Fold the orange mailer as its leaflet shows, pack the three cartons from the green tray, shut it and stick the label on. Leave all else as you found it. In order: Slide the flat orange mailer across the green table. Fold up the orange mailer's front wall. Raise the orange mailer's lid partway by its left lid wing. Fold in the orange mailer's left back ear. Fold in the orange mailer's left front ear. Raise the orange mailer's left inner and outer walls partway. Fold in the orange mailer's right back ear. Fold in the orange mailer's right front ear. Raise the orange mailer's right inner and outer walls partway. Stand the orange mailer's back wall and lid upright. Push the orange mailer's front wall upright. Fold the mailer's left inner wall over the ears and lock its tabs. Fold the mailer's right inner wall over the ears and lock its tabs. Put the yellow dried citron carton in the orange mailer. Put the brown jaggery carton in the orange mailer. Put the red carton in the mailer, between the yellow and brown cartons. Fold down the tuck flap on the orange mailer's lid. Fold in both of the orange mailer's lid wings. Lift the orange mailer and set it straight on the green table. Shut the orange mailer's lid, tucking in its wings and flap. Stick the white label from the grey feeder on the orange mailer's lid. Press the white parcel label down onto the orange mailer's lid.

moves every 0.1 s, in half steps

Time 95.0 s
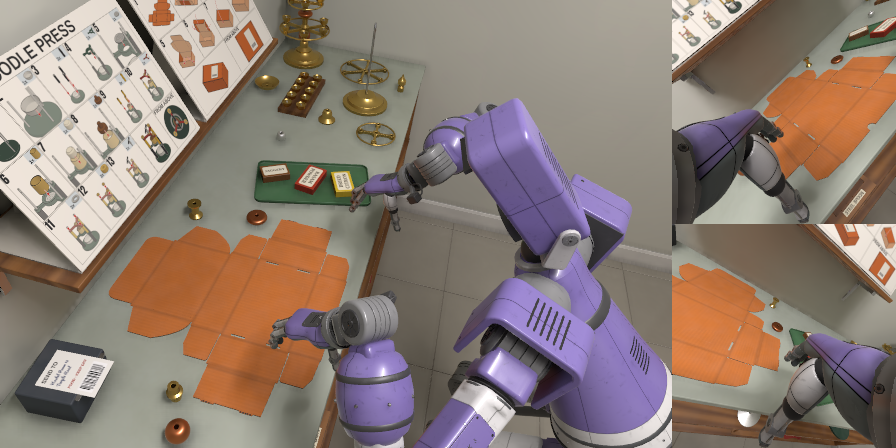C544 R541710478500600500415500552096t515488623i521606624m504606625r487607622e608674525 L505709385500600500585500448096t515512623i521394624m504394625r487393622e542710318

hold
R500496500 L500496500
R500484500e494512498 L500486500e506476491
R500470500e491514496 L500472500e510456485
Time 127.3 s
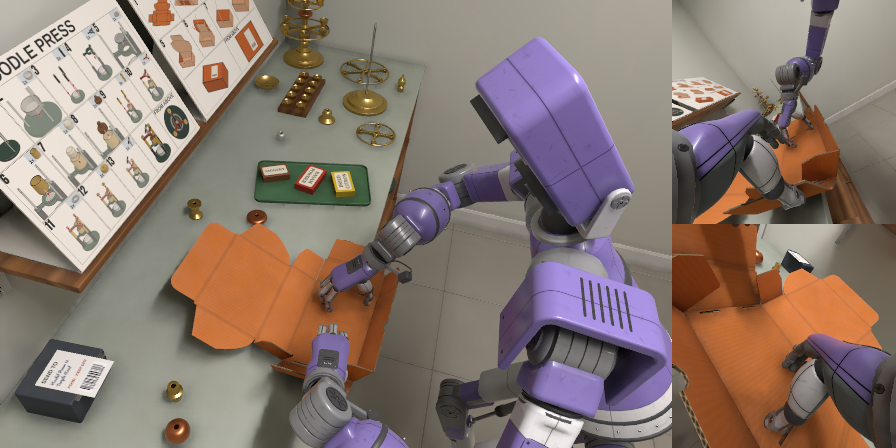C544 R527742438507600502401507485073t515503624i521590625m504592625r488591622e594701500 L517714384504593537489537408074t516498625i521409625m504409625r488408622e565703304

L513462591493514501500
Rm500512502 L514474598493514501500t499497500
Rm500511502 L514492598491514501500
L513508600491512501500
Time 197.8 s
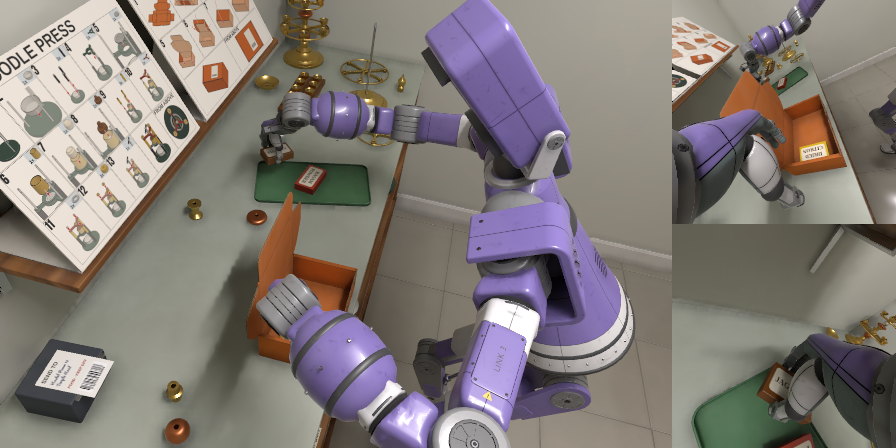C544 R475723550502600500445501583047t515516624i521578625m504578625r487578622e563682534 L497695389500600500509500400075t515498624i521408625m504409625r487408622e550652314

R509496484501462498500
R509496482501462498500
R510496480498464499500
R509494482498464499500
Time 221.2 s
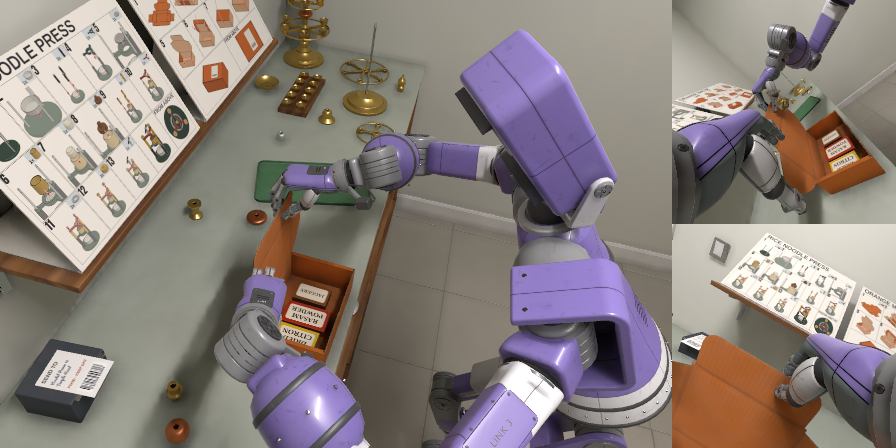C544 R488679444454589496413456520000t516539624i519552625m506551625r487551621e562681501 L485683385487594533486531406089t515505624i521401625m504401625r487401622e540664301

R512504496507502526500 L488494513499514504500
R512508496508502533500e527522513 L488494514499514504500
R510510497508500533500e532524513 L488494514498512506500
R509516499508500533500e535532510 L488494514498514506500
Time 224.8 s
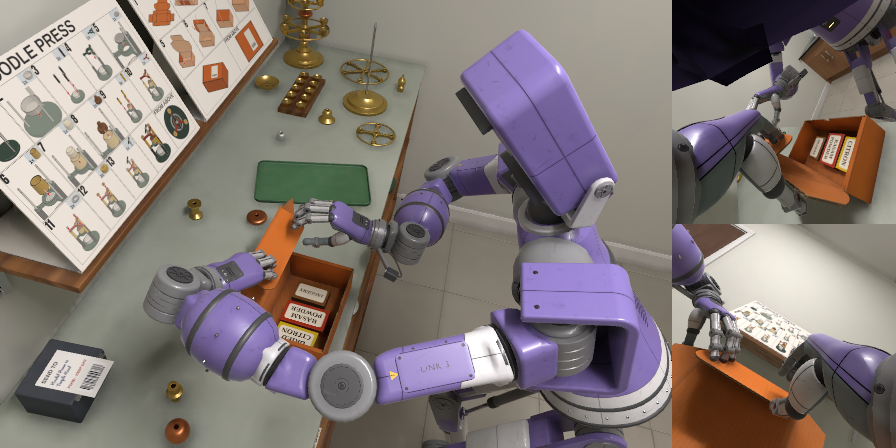C544 R499690443413549509452413507041t515519624i521574626m504575626r488575622e587701504 L475697409503590543423530443092t515506624i521400626m504399625r487400622e516668345

R496470509500492463500t500487500i500514500m500514500r500513500
R496472509500492463500r500509500 Li501502500m500503500
R496474509498494462500 Lm500504500
R496474509500490463500i500501500r500502500
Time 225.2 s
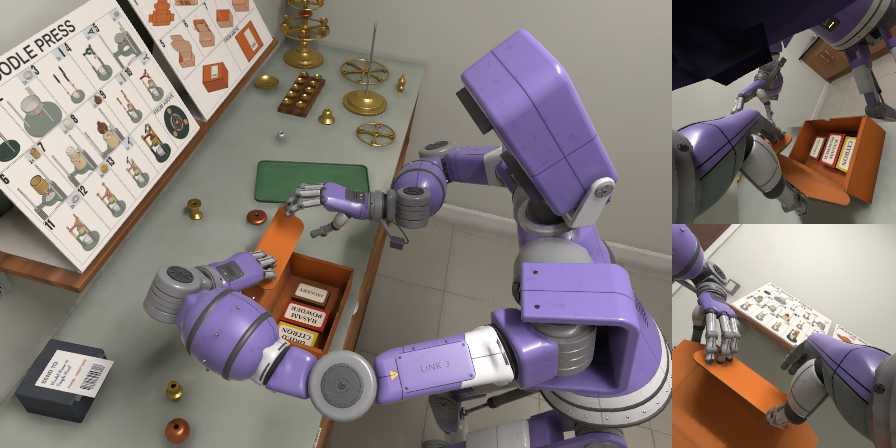C544 R499685445429571504429429504062t515508624i521585625m504586626r487585622e580691509 L475697409503590543423530443092t515506624i521400625m504399625r487400622e516668345

R496476511502486464500
R496480516505484467500
R496482516506480470500 Lm500504501
R495486517509476473500
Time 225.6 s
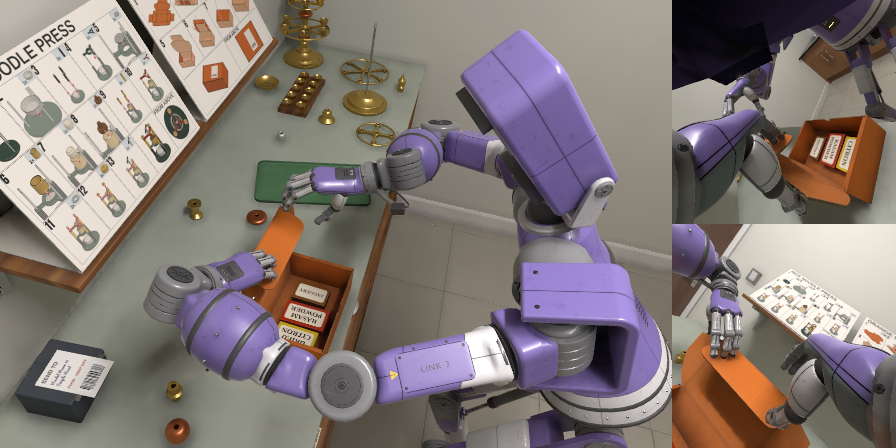C544 R499681448448585499415448490063t515508624i521586625m504586626r487586622e577679514 L475697409503590544423530443091t515506624i521400625m504400625r487400622e516668345

R496488520510474476500t500498500i500503500m500502500r500503500e510444528 Li500501500
R496492520510472480500t500492500i500508500m500508500r500509500e516450526
R497494518511470483500t500487500i500512500m500513500r500512500
R497496518510468485500i500510500r500510500 Li500500501
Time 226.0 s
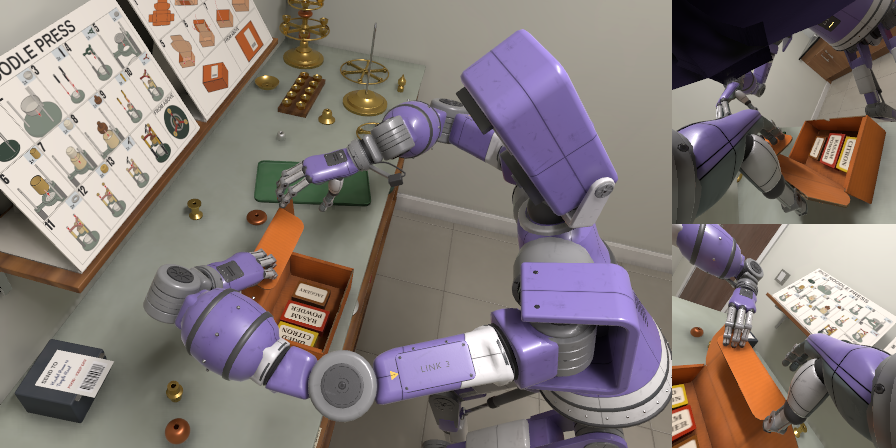C544 R499679452461592498413462467084t515497624i521596626m504596626r487597622e580668520 L475697409503590544423530443091t515506624i521400625m504400625r487400622e516668345

R497498518510468487500
R494498519509466489500
R493498519508464490500
R494502515509464495500 Li500501500
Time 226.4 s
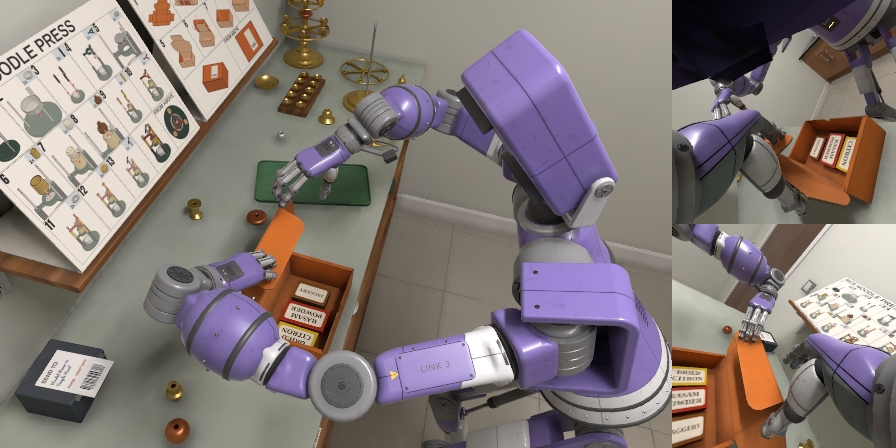C544 R498679456469595495423472443090t515494624i521599626m504599626r487600622e582663522 L475697409503590544423530443092t515506624i521400626m504400625r487400622e516668345

R494504515508464497500
R492504514505464498500 Li500501499
R491504511504464500500
R491506511504464501500
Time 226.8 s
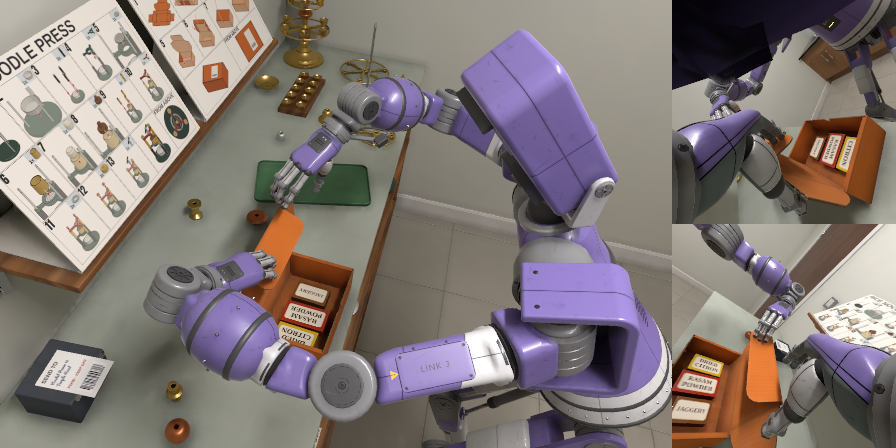C544 R497680459472596491441475423090t515494624i521599626m504599626r487600622e581663522 L475697409503590544423530443091t515506624i521401625m504400625r487400622e516668345

R492508510503462503500
R492508510501462503500
R490508509500464504500 Li500500501
R488510508500464506500
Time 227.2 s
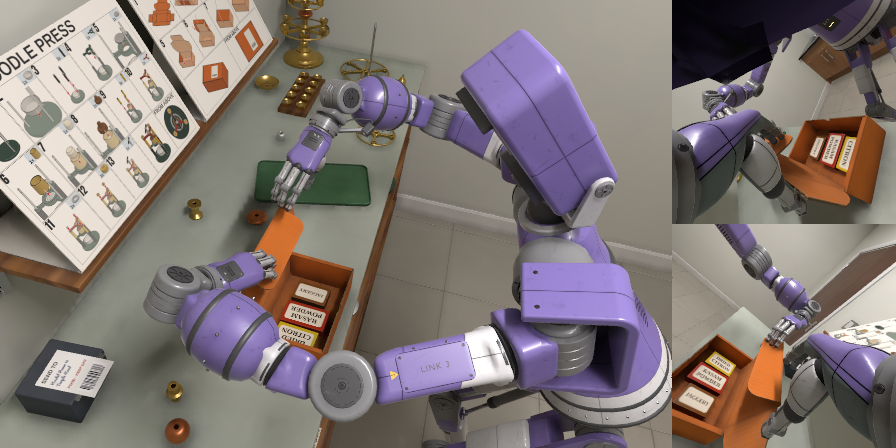C544 R495681461473595483466474410090t515494624i521599626m504599626r487600622e578665519 L475697409503590544423530443092t515506624i521400625m504400625r487400622e516668345

R489510506500464506500
R489510506500464506500
R489510506499464508500 Lm501504500
R488510508497464507500
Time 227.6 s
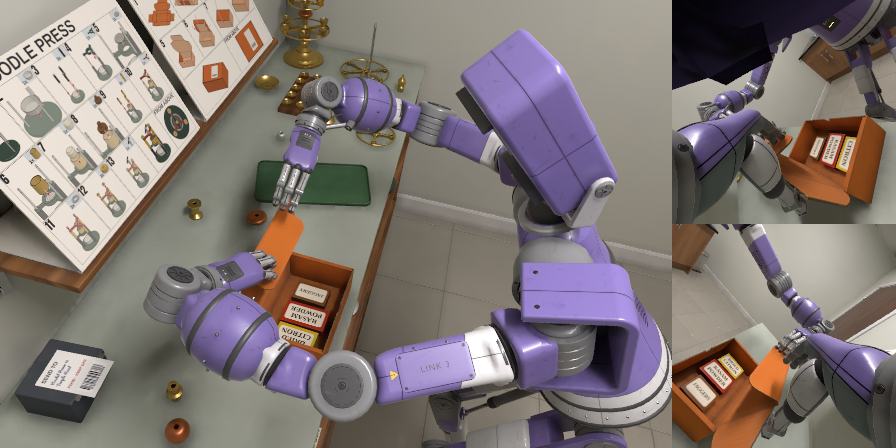C544 R492683462473593474494471404090t515494624i521599626m504599626r487600622e571668515 L475697409503590543423530443092t515506624i521400626m504400625r487400622e516668345

R488510508498464506500 Li500500499
R489512506500464506500e464494472
R489516506499466508500e466492473
R489526506499466508500e465496469 Lm500505501
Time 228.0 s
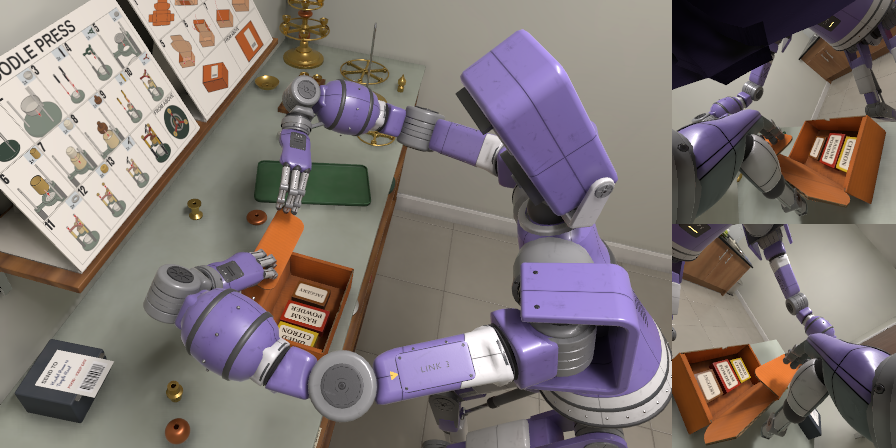C544 R490686463477591465521470407090t515494624i521599626m504599626r487600622e563667509 L475697409503590543423530443092t515506624i521400625m504400625r487400622e516668345

R492538503500470506500 Li500500501
R502552501499482502500
R510558497500494500500
R507538499
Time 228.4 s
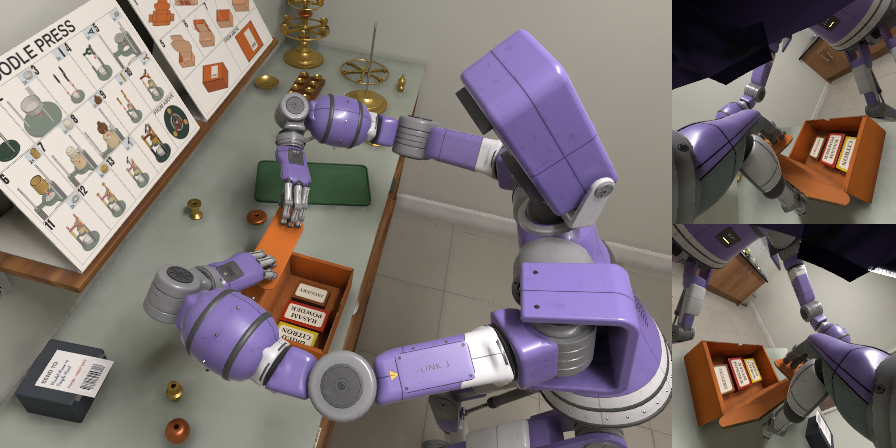C544 R491697463479590462533470410090t515494624i521599626m504600625r487600622e560671504 L475697409503590543423530443092t515506624i521400626m504400625r487400622e516668345

R502512501 Li500501500
hold
Rm500499500
hold
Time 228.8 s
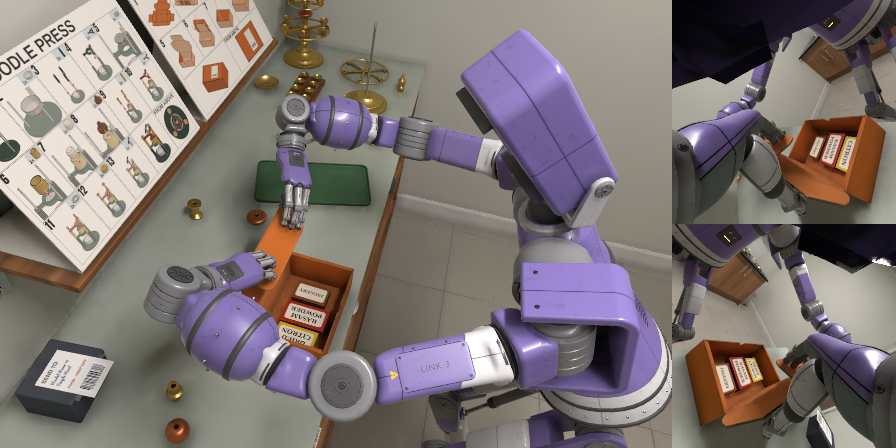C544 R491697463479590462532470410091t515494624i521599626m504600625r487600622e561672505 L475697409503590543423530443091t515506624i521401626m504400625r487400622e516668345

R501502496504506501500t500498500i500502500m500501500r500502500 L502502501497494503500t500501500i500498500m500503501r500499500
R504502491509520504500 L507504503493480506500e513508451
R506502485513530505500 L515504506492470510500m500502500
R509502482512532503500 L518502509491466511500m499501500
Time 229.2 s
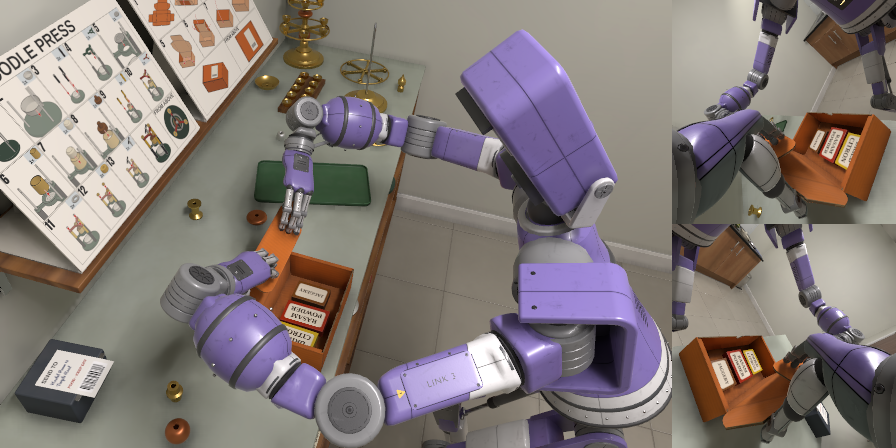C544 R492698461471592473518477404096t514491624i521602626m504601625r488602622e566673509 L477698409491592538432523430094t514509624i521398626m505401626r487399622e519670337

R509502482513534505500t501500500i500501500m500502500r500502500e540496534 L518504509491466511500t501501500i500499500m499498500r500498500
R510504480515532506500 L519504512490466513500m498498500
R512504477515530506500t502502501m500501500 L523504513490468513500t502499501m499497500r500499500
R513504473514530503500 L526504517491468511500t503497501r499500500
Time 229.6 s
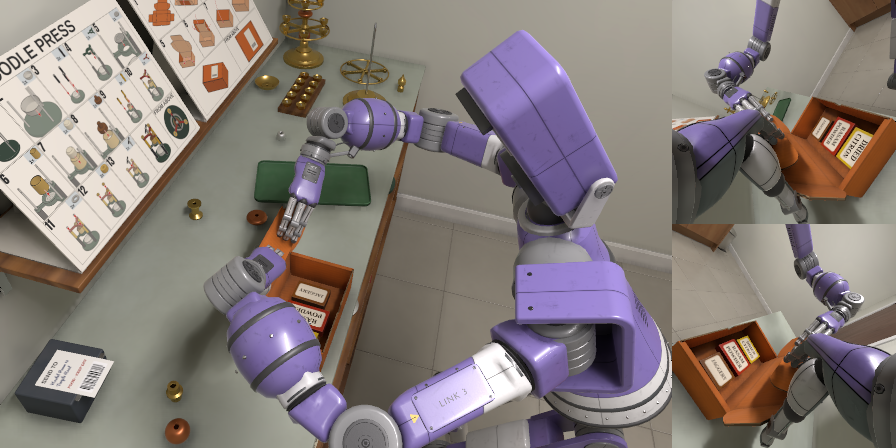C544 R494698457463592491495488401096t514488623i521603625m504603625r488605621e574672515 L480698411474592528450511414096t513513623i521398626m503399626r489396621e523671325

R512500470505528498500t503502501i500501500m500501500r498501500 L527500519493470501500t503497501i500498499m500497500r499499500
R508494471492526488500t503503501 L524494521502476486500
R502490479480522485500t503501500i500503499m500503500r498503500 L515490517509478478500t503498501i500496499m501496500r498497500e502498494
R496490494473520491500r498503500 L501490507515478478500r498497500e507502488
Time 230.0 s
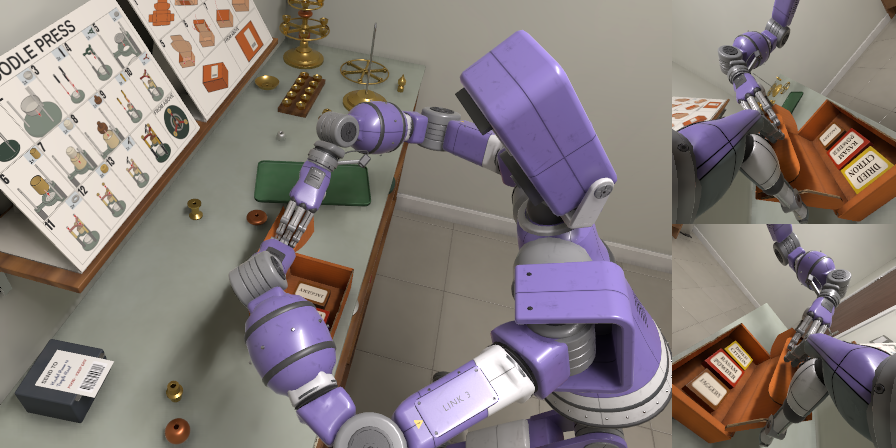C544 R496697452468594489477481405096t515488623i522605625m504605625r487607621e576672516 L485696415479594526467518407096t515512623i521398626m505395626r488393621e525670322

R493488506472522495500 L492488499521480480500t503499501
R493488512472522495500 L487488495523480479500i500497499m499499500
R493488512471520497500r501499500 L487488495523478481500r501501500
R494490510471520497500 L487488495525478482500m499501500
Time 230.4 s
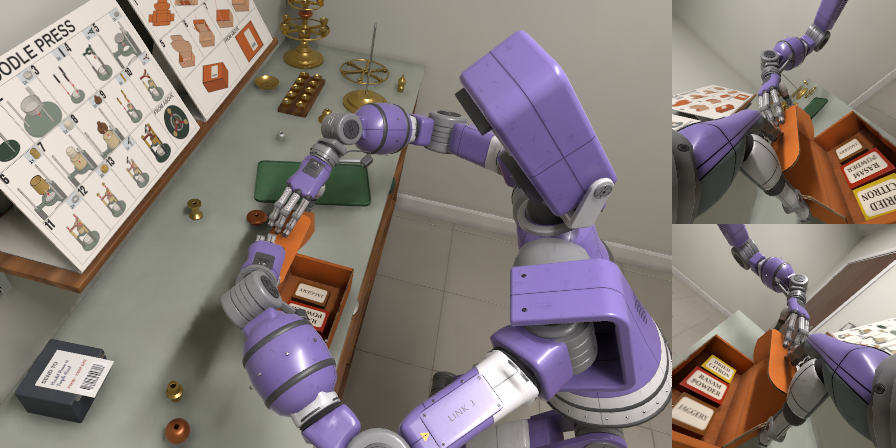C544 R494694454468591473462462416096t516487622i522606624m504607625r487608621e581675518 L483694414488591540486538409096t517513623i521394624m504393625r487393621e528673319

R496490509470520501500t500507502i499495501m500495500r501494500 L491488494526480483500t499498501i500505501m500506500r501506500
R502490512467516506500t499507502m500495500 L496492490529484488500t498499500i500505501
R507492514468512509500i500495501m500495500r500494500 L500494485532488491500i500505501m500505500r500506500
R510496513469512513500t500510503m500500501r500494500e547524506 L501496481533488494500t500493502i500503501m500501500r500506500
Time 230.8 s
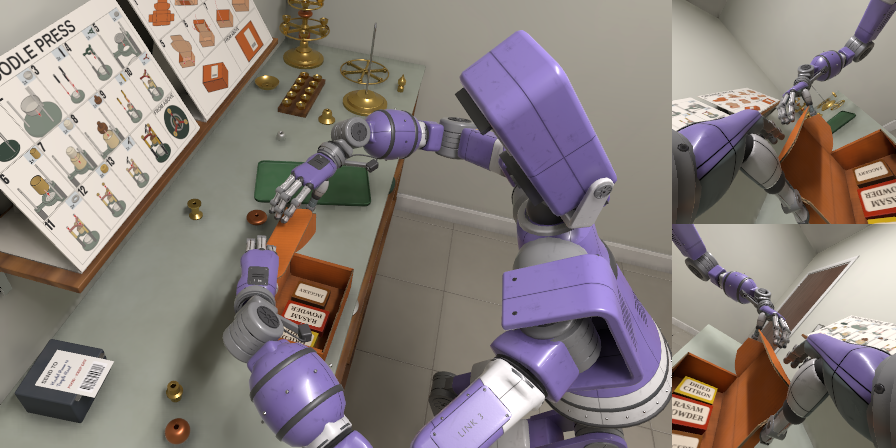C544 R495691456460581457455441432096t514490623i521600626m504601625r487601621e589680520 L482691412490581558501558419096t514514622i521400626m504399625r488400621e534679314

R507498514476518512500t501519504i500493502m500498501 L500498485527484496500t501483505i500508502m500502501
R504502512485526505500t502530503i499487503m500494501 L496502488517474496500t501472505i499514502m500506500
R501506509493530497500t503538499i499482502m500491500 L494506493505468493500t502464504i499518502m500509501e522482468
R498504506498532495500t503531498m500493500 L495504496498470495500t502470501m500507500e510464470
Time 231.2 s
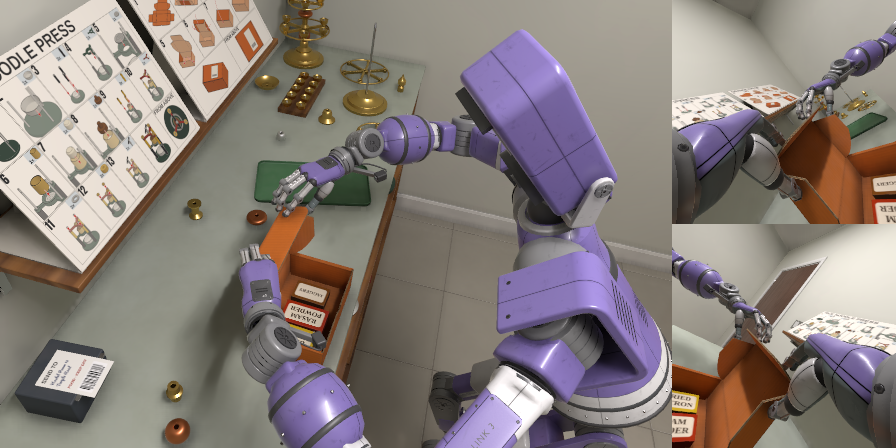C544 R495692459450576458444435449054t514520626i520584628m504594626r487597621e598679522 L480692410481576563518565427060t514487628i520417628m504406626r488403621e540680308

R499502504500530496500t503520497i500490499m500494500r500497500 L494502498497470497500t502481500i500508499m500506500r500504500
R500502500500524496500t502515494i500484495m500484498r500492500 L496504499497472497500t502497499i500503498m500502499r500505500
R498502499500522494500t501505497i501489496m500486498r500487500 L496504499495476496500t501507499i500499498r500505500
R497504503503522493500t501503498i501489497m500485498r500485500 L498504499496480494500t501504497i500501498m500505499r500507500
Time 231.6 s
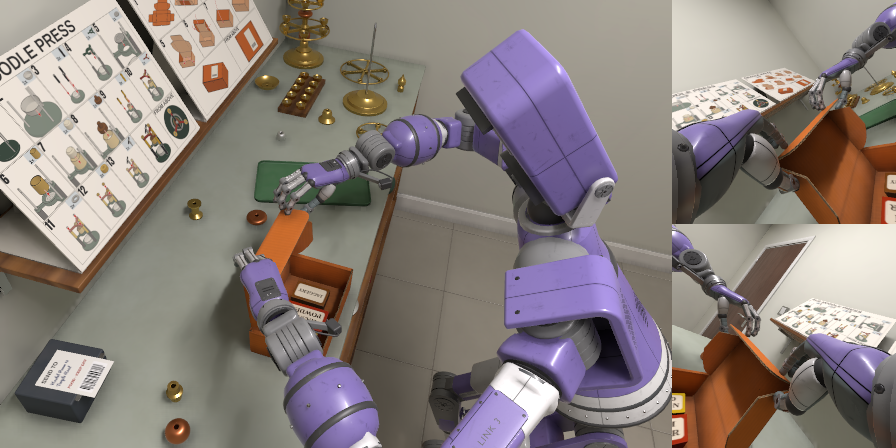C544 R495692459446578468433437460030t514531623i521573625m504578624r487586621e600676524 L479692409471578555534562430054t514483627i520420626m504410625r488409621e540671303

R491508505505524487500t501498501i500495500m500493500r500484500 L497506503490480492500t501517497i501488499m500499500r500500501
R488512504509522478500r500485500 L491508505482480486500t502518497r500498500
R488514502510516476500t501497501i499497500m500500501 L489506506480484485500t502518498
Ri500498500 L494504504489492491500t503511499
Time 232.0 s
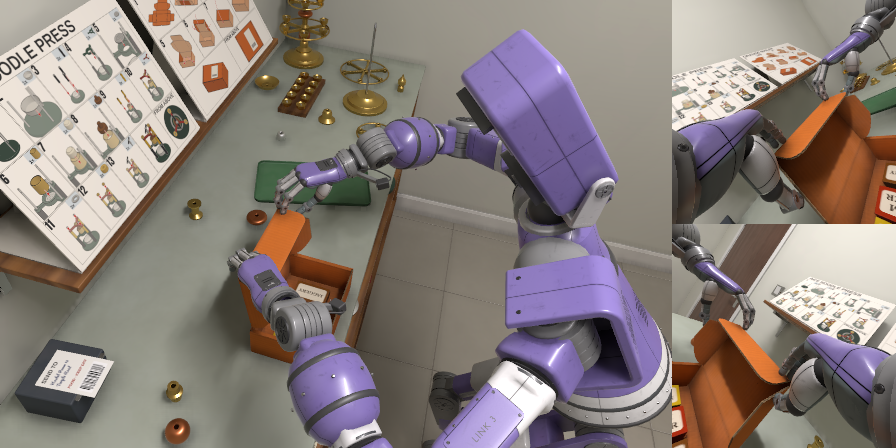C544 R493692460452585479422447467031t513529623i521573626m504576625r487569621e595680521 L478694410472586543548551428079t514502623i521409626m504409625r488408621e538672306

R499500502500500500500t502497500m500499500r500499500 L499500502500500500500
L500500500t502501500
R498502499 Lt502498500
Lt501496500
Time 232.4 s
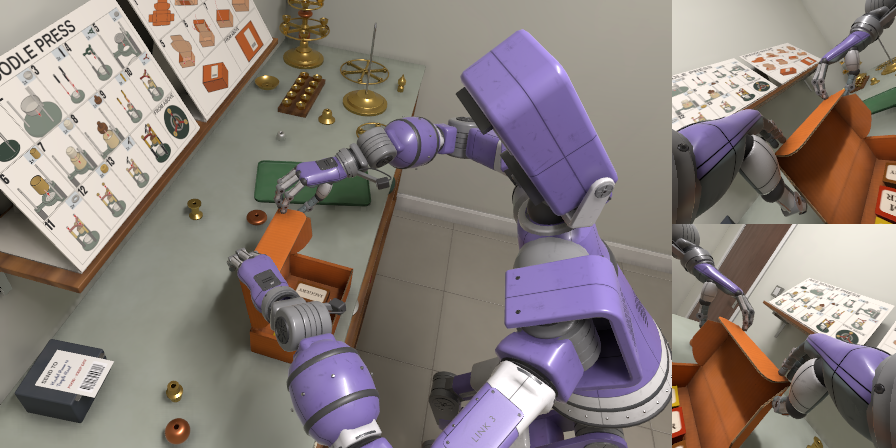C544 R493692460451584478423446467033t513525624i521572626m504575625r487569621e595680521 L478694410472586543547552428081t516505623i521409625m504409625r488408621e538672306

Lt501495501
Lt501495501
R498508499503500493500t502500501i499500500 L499500502495498496500t501495501
R495516496508502480500 L496504505485496490500t501494501
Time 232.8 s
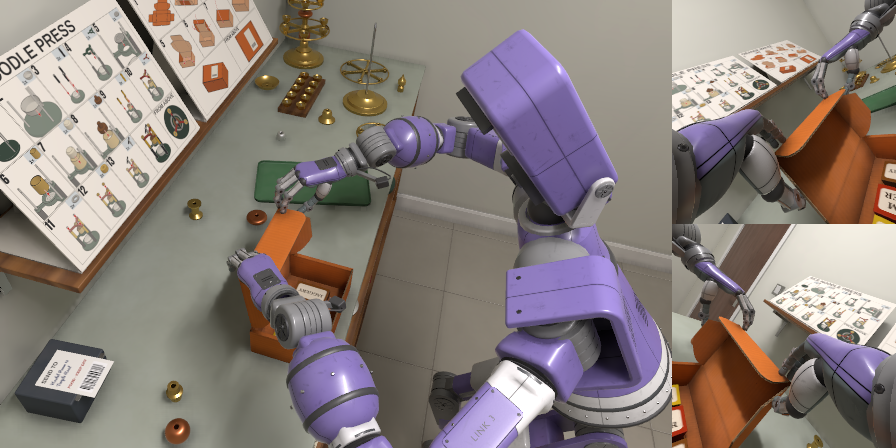C544 R493692460453586479421449466034t513525624i521573626m504575625r487569621e595680521 L478694410473587541549549427078t515501624i521408625m504409625r488408621e537672306

R491524494513506468500 L494508510476496484500
R488532493515506463500t502478501i500518500m500515501r500516501 L492512510473494481500t501496500
R496538488513498468500t502478500m500515501r500524500 L500518511476500484500t501497500
R511538478507482481500 L519520512488516493500i501505501
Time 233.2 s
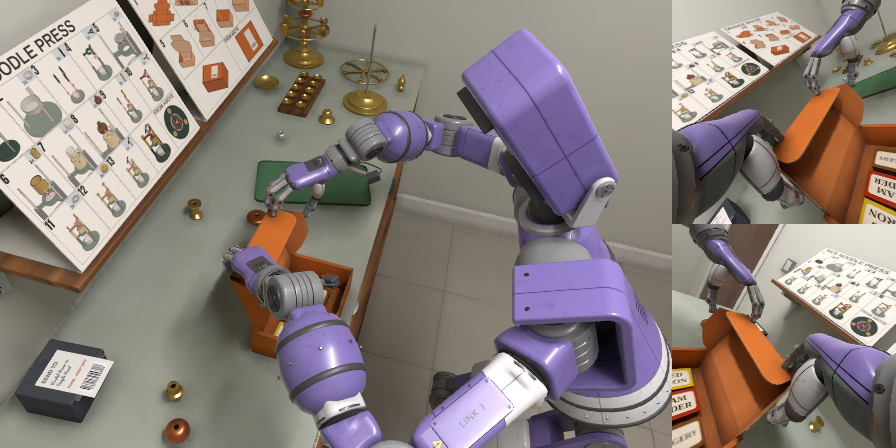C544 R492694460469594488413467463070t514506625i520590626m502593623r487587622e585678519 L477694411482595526553532422078t515497624i520404625m502404625r488408621e531670313

R526536467500472496500t501505500i501494500m501495502r500502500 L541522510501528498500i501507501m502505500
R537532463493474506500t500497500i501501500m502496502r500502500 L554526511511528504500i502507501m503506500
R543532468488478513500r500502500 L559530509519524507500m503507501
R548532478484478517500m501502500 L561534499521524506500t501499500i501504500
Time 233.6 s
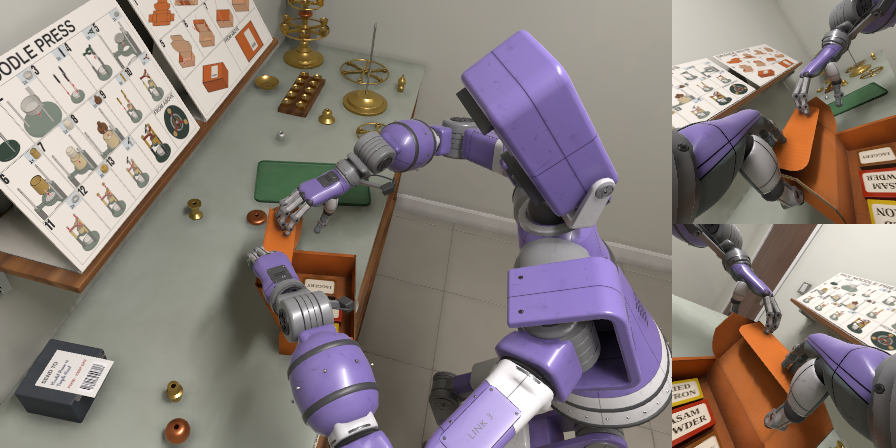C544 R500699452463590477425456451073t515503625i521591626m504591625r487592621e592680520 L488697412481589541536545418075t515497624i522409625m501404624r488408621e536672307

R552532484484476517500r501502500 L558540489521524506500m504508501
R548534487485474516500m501501500 L553548487520526504500i499502500m504510501
R542536491486474514500m500501500 L544556488516526502500t501500500i499501500m505513502
R529532497487478512500r500499500 L529550488510524502500i497505501m505514502
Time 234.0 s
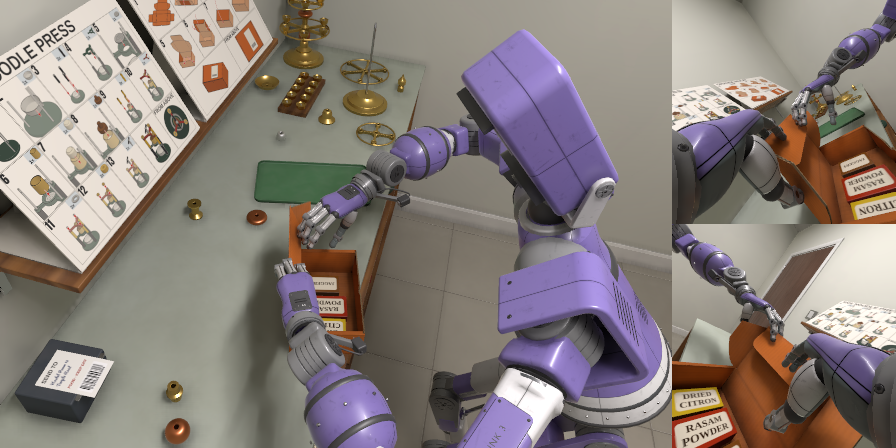C544 R511705449458581460441442444075t515502625i521592626m504592625r488594621e604678524 L498703410485580559519560423076t516497624i525404625m502406625r488408621e545675300

R522530498488480508500 L522546487509524499500t500501500m505512501
R521530496491478507500 L520540489509524499500i496508501m504509500
R522532494491472507500 L522540487510528502500i496507501m503506500
R519528497491474507500 L520536489508526501500t499501500i496507501
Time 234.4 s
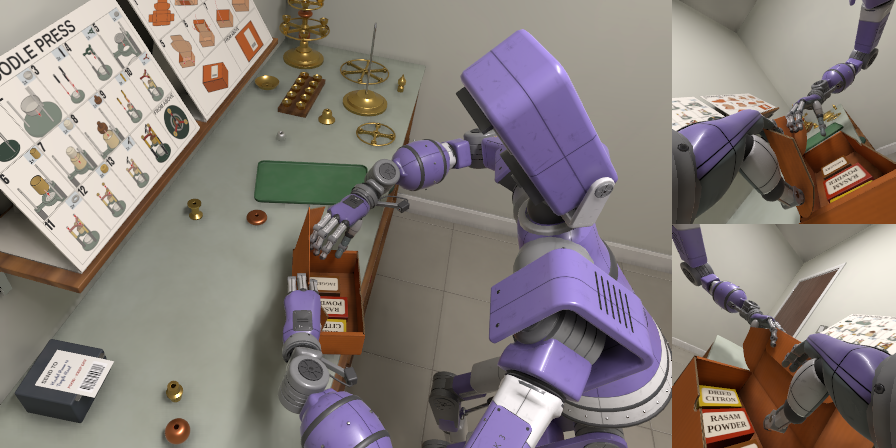C544 R516712448462575446455434440075t515502625i521592626m504592625r488592621e609686521 L503709409496574567503568426075t515497624i524407625m503408626r488408621e550686303

R510512497496486505500 Li495507501m503507500
hold
L503522497i495507501m505508500
Rr499500500 Lt502501501
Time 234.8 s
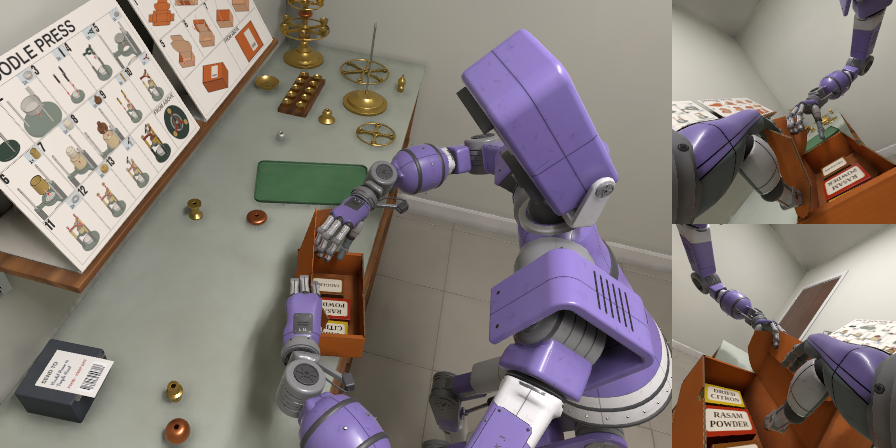C544 R517712447462574444459433439075t515502625i521592626m504592625r488592621e610690519 L504709408497573568501568427076t514498624i522407626m502407626r488408621e551688303

R505502504504498500500t500503500i500496500m500495500r499495500 Li495508500
R523504512515494500500t500509500i500491500m500489500r499489500 Lm506509499
R532504517525492502500t500510500i500489500m500488500r499488500 Lt503500500i495508500
R520506519531490504500t500510500i500489500m500489500r500489500
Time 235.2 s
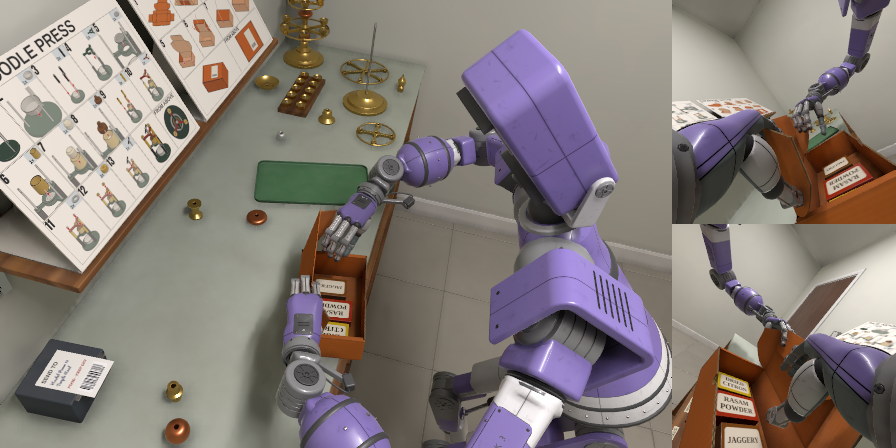C544 R522713451464580453463441428055t515510625i521581626m504580625r487580621e612685522 L504710408498573568500568427076t514498625i522408625m503407625r488408621e551688303

R508508518535490503500t500509500i500495500m500495500r500495500 Li495508501
R500508517535490503500t500502500i500495500m500496500r500497500 Lm506510500
R500508515535488505500t500503500 L501518498497502497500t503500500i494509501
R502508516535488505500m500499500
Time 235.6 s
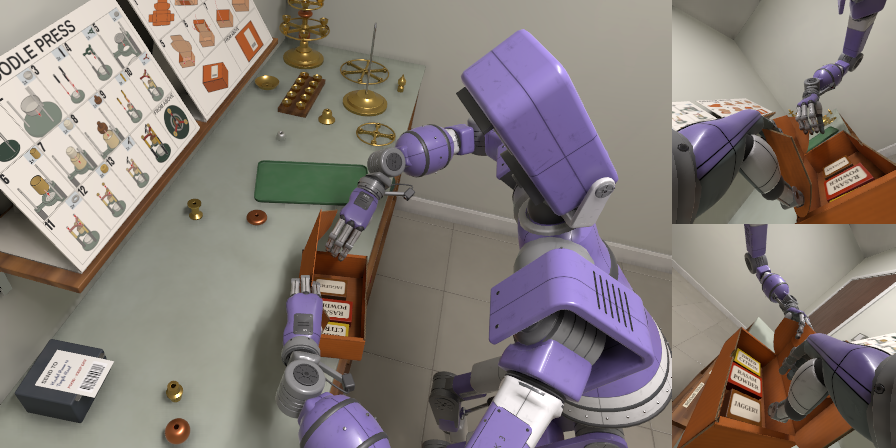C544 R522716455463589473471462412044t515516625i521575626m504575625r487576621e609678525 L504709408498573568500568427076t515499625i522408625m503407625r488408621e551688303

R502508516535490503500t501508499i499495499m500498500 Lm506510500
R502508516535490503500t500502500i499500500m499500500e483480506 Lt503499500m506510500
R501510518533488503500i500501500m500501500
R500514522533488505500m500501500 L501520498
